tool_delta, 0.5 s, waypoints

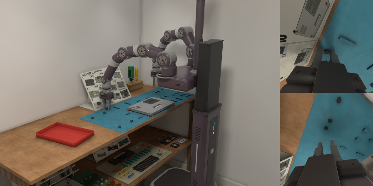R 139 700 2496, 0 100 -2, 100 0 3, 28. L -250 771 2112, -1 100 0, 92 1 -39, 28. Base. Camera 785, 0 30 95, 100 0 0

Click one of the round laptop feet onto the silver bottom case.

R534508500500501490500 L500500500 B500500500
